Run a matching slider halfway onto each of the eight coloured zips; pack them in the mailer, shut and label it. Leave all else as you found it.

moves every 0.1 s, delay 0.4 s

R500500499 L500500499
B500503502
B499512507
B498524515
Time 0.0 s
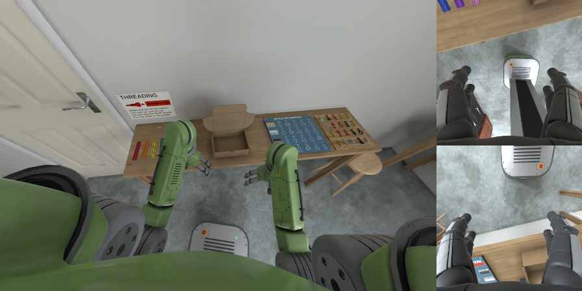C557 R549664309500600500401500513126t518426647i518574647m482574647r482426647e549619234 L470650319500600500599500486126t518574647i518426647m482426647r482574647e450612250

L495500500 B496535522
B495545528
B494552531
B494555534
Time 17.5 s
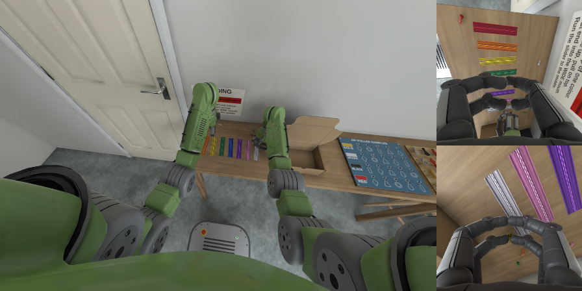C557 R561679368500600501414499551000t518492630i518505630m482509631r482491632e554619290 L490644373503598522513478597000t500500646i518489608m482489609r482511609e466617294

R497498494501463499500
R497499494500463500500e499495496 Le500501501
R497498494500464500500e499493497 Le500502502
R497498494500464499500
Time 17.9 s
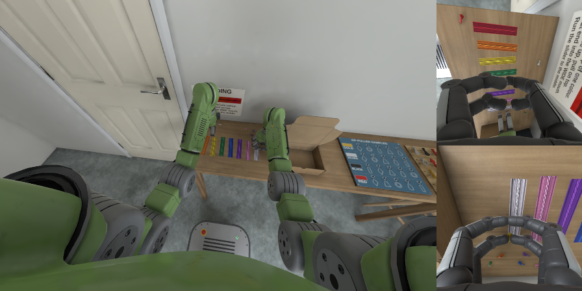C557 R559679365500600501400500498000t518492630i518505630m482509631r482491632e553619287 L490644373503598522513478597000t500500646i518489608m482489609r482511609e465617294

R497499493500463499500
R497498494501463499500
R497498494501464499500
R497498494500463499500
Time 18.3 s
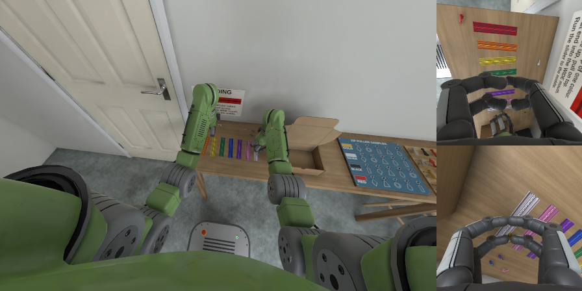C557 R558679363500600501417500445000t518492630i518505630m482509631r482491632e553618285 L490645373503598522513478597000t500500646i518489608m482489609r482511609e466619294

R497498493500463499500
R498498494500463499500
R498498494500463499500
R497498494500464499500
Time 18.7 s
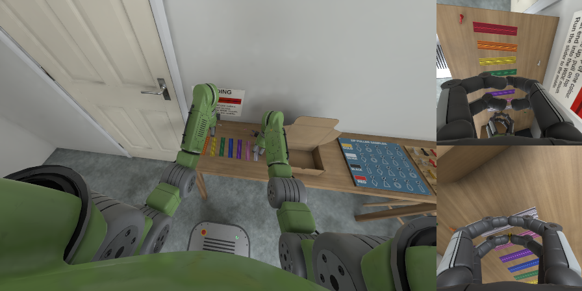C557 R557679361500600502459502409000t518492630i518505630m482509631r482491632e552617282 L490645373503598522513478597000t500500646i518489608m482489609r482511609e466619294

R497499494500464499500
R497499494500463499500
R497498494500463499500
R497498493500463499500
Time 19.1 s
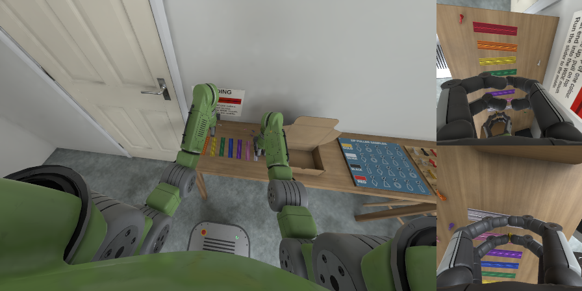C557 R556678358501600502514502401000t518492630i518505630m482509631r482491632e551616280 L490645373503598522513478597000t500500646i518489608m482489609r482511609e466619294

R497498494500463499500
R497498494500464499500
R497498494500464499500
R497499494500468499500
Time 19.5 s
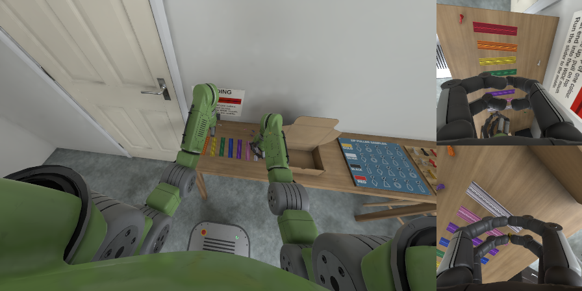C557 R555678356501600503570501429000t518492630i518505630m482509631r482491632e551615277 L490645374503598522513478597000t500500646i518489608m482489609r482511609e466619294

R498499495500476500500
R499499497500484500500
R499498498500490499500
R499499498500493499500
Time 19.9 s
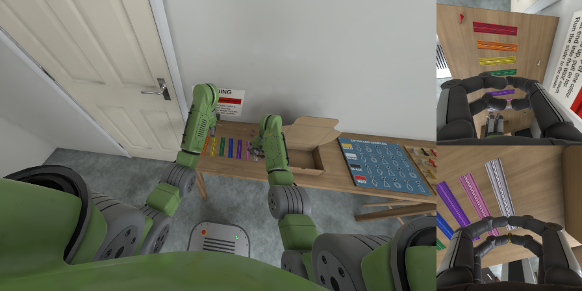C557 R553677354501600503596500471000t518492630i518505630m482509631r482491632e550614275 L490645374503598522513478597000t500500646i518489608m482489609r482511609e466619294

R500500498500494500500
R500499498500496500500
R500499499500498500500
hold
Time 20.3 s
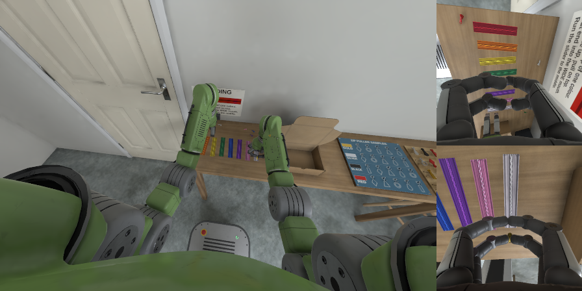C557 R553677353501600503599499486000t518492630i518505630m482509631r482491632e550613274 L490645374503598522513478597000t500500646i518489608m482489609r482511609e466619295

hold
hold
B497503500
B487510499
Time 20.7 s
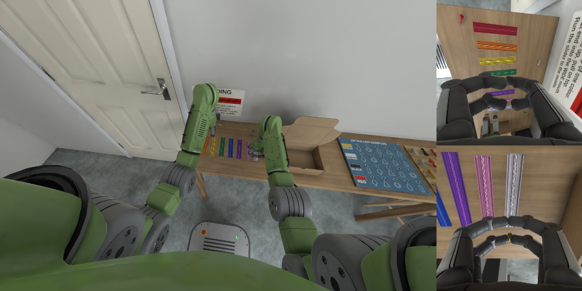C557 R553677353501600503599500490000t518492630i518505630m482509631r482491632e550613274 L490645374503598522513478597000t500500646i518489608m482489609r482511609e466619295

B475519499
R496496495 B469523499
L494496494 B472521499
B484512499
hold
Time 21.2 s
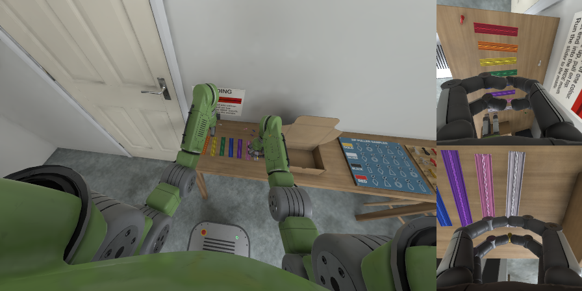C557 R552678352500600502599500490000t518492630i518505630m482509631r482491632e548613271 L489646372503598521513478597000t500500646i518489608m482489609r482511609e463619291

hold
hold
hold
hold
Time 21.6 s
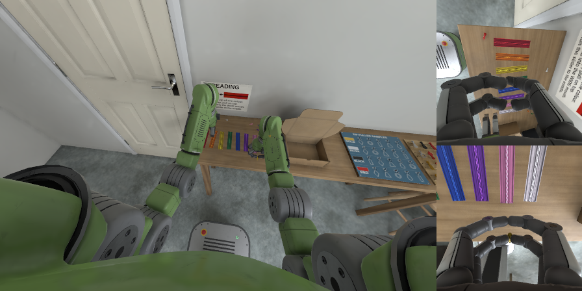C556 R555676355502600504599499490000t518492630i518505630m482509631r482491632e554613278 L491644375505597523513477596000t500500646i518489608m482489609r482511609e470619299

hold
hold
hold
hold
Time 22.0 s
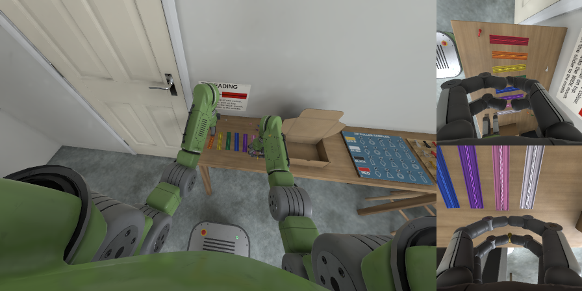C557 R552678352500600502599500490000t518492630i518505630m482509631r482491632e548613272 L489646373503598521513478597000t500500646i518489608m482489609r482511609e464619292

hold
L505510498503501500500
L508521496507503500500
L513533495511504501500
